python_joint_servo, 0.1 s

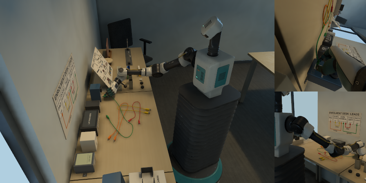R joints 35 41 53 96 -58 -144, 624 -490 37, 86 -15 -48, 17 99 0, 5, tips 15 33 124, 16 60 125, 7 45 66, -10 42 58, -21 41 53. Torso joints 305. Base. Camera 935 887 1048, -33 -75 -58, -91 41 -1
arm.servo_j([0.607, 0.721, 0.934, 1.681, -1.011, -2.518])
arm.gripper.move(0.005)
arm.move_thumb(0.015, 0.033, 0.124)
arm.move_index(0.016, 0.060, 0.125)
arm.move_middle(0.007, 0.045, 0.066)
arm.move_ring(-0.010, 0.042, 0.058)
arm.move_little(-0.021, 0.041, 0.053)
torso.move(0.305)
base.move(0.000, 0.000, 0.000)

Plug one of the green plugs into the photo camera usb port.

arm.servo_j([0.629, 0.714, 0.904, 1.673, -1.019, -2.531])
arm.gripper.move(0.000)
arm.move_thumb(0.016, 0.040, 0.123)
arm.move_index(0.017, 0.052, 0.123)
